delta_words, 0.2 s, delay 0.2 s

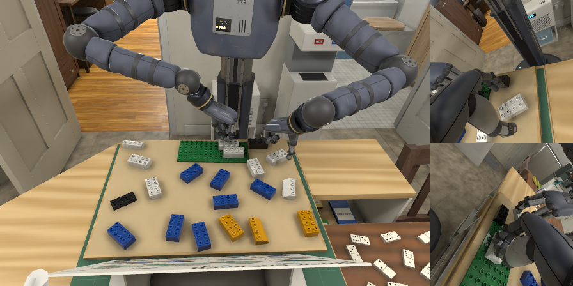R 42 561 693, 4 99 -10, 100 -4 3, 0, tips 15 41 122, 25 56 127, 5 50 124, -10 40 64, -21 39 58. L 205 554 637, 0 100 0, 51 0 -86, 72, tips 15 -3 124, 23 -90 125, 7 -90 125, -10 -41 66, -21 -39 59. Base. Camera 618, 1 65 76, 100 -2 0

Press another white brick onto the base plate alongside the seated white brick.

R right 4 up 2 near 4 tipaway 2 cw 1 tipleft 1 open 30t499477502i501515500m501520501r500500502l500500501 L right 0 close 1t500500500i500500500m500500500r500500499l500500500 B500500500
